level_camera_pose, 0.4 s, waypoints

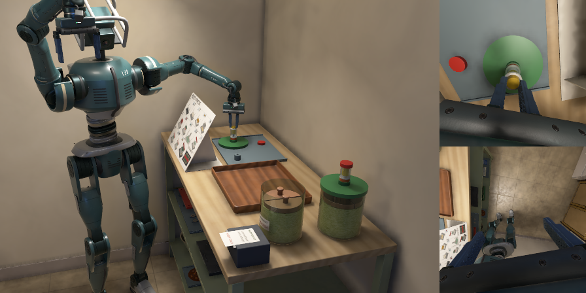R -446 248 1368, 0 100 0, -77 0 -63, 110. L 77 746 2132, 0 100 0, -98 0 18, 22. Base. Camera 1721, 0 38 93, 100 0 0
R388562592500600500423500437110 L519687783500600500402500518022 B500500500

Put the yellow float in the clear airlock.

R388562592500600500422500437110 L519687783500600500402500518037 B501500500
